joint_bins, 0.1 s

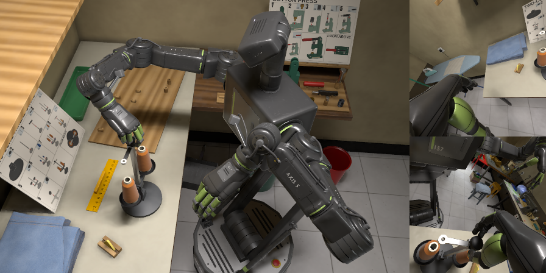R joints 98 33 -78 78 129 -95 -68, 457 -104 358, 0 1 -100, -52 85 0, 31, tips 15 24 125, 24 70 126, 6 70 125, -10 41 66, -22 39 60. L joints 124 70 -74 129 98 -101 60, 342 258 447, 0 -1 -100, -100 0 0, 96, tips 15 12 123, 21 -106 124, 4 -106 125, -13 -107 122, -28 -104 102. Torso joints 466. Base. Camera 633 724 1311, -31 -58 -75, -89 45 2

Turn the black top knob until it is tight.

128 125 129 124 128 122 120 58 128 129 128 128 126 128 128 126 128 128 128 128 128 128 128 128 128 128 128 128 128 128 255 128 128 128 128 128 128 128 128 128 128 128 128 128 128 128 128 128 128 128
